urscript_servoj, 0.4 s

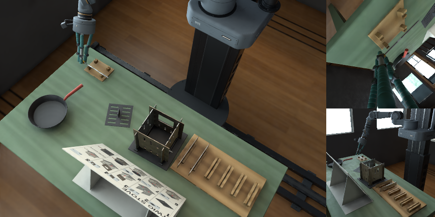R joints 73 -6 83 74 52 48 40, 427 -474 802, 56 20 -81, -11 98 16, 16. Torso joints 865. Base. Camera 970 341 1960, -42 -26 -87, -57 82 3
servoj([1.2787, -0.0991, 1.4515, 1.2893, 0.8996, 0.8332, 0.6989])
rq_move(222)
set_torso([0.865])
set_base([0.000, 0.000, 0.0000])

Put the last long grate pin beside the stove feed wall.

servoj([1.1207, -0.1410, 1.2281, 1.5948, 0.8973, 0.5987, 0.9734])
rq_move(254)
set_base([0.000, 0.000, 0.0001])
